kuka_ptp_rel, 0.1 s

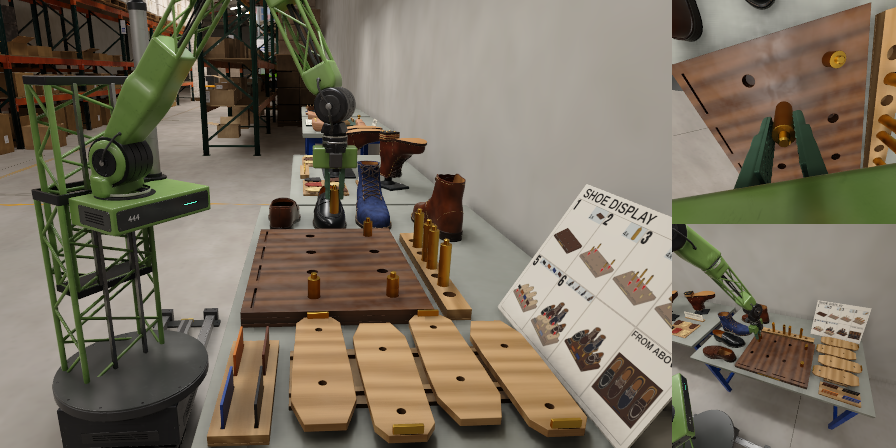R joints -16 32 121 0 27 -111, 693 178 147, 0 0 -100, 80 60 0, 24. Torso joints 595. Base. Camera 1383 -893 467, -51 81 -29, 84 54 1

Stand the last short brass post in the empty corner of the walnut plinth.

PTP_REL {A1 -0.42, A2 0.24, A3 2.61, A4 0.03, A5 -2.84, A6 0.39}
GRIP(15.8)
